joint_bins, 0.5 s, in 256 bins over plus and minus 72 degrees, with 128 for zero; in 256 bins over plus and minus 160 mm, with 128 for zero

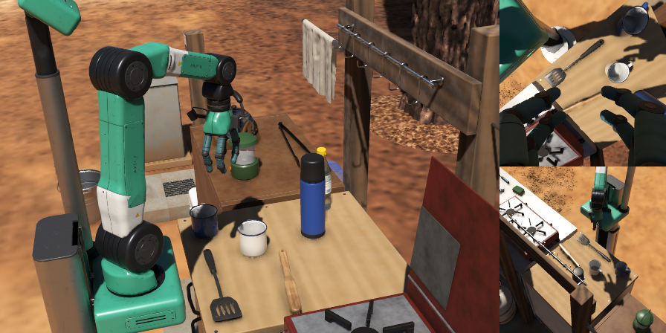R joints -38 2 110 0 71 -16, 321 205 358, -3 -3 -100, 58 81 -4, 52, tips 18 -36 147, 18 32 147, -18 32 147, -18 -32 147. Torso joints 907. Camera 89 -1239 1072, 18 88 -45, 97 -23 -5

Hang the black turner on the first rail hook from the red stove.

116 145 154 128 84 187 93 128 135 128 128 129 128 128 129 128 128 127 128 128
